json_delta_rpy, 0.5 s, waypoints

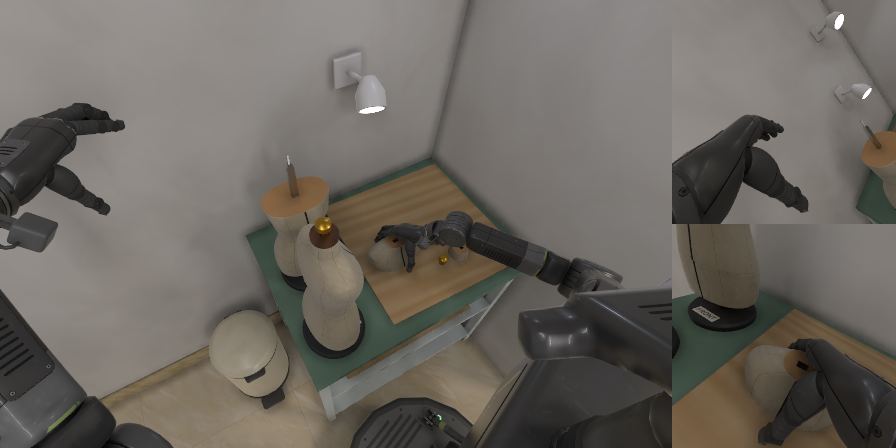R 451 -326 753, 10 36 -93, 99 -12 6, 96, tips 15 -19 119, 21 112 120, 3 114 122, -12 114 118, -28 111 97. L 644 144 1316, 33 -47 -82, -47 67 -57, 96, tips 15 12 123, 21 -106 124, 4 -106 125, -13 -107 122, -28 -104 102. Base. Camera 164 170 1640, 44 -41 -80, -72 -70 -3

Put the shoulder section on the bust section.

{"right": {"position": {"x": -24.4, "y": 13.8, "z": -0.7}, "rotation": {"roll": 0.2, "pitch": 0.2, "yaw": 0.9}, "thumb": {"thumb_x": 0.1, "thumb_y": 0.0, "thumb_z": -0.4}, "index": {"index_x": 0.0, "index_y": 0.1, "index_z": -0.4}, "middle": {"middle_x": 1.0, "middle_y": 0.0, "middle_z": 0.0}, "ring": {"ring_x": -0.1, "ring_y": 0.0, "ring_z": 0.0}, "little": {"little_x": 0.0, "little_y": 0.0, "little_z": 0.4}}, "left": {"position": {"x": 0.2, "y": -0.5, "z": 0.2}, "rotation": {"roll": -0.1, "pitch": 0.0, "yaw": 0.0}, "middle": {"middle_x": 0.0, "middle_y": 0.1, "middle_z": 0.0}}, "base": {"forward": 0.5, "left": -0.3, "turn_left": 0.0}}
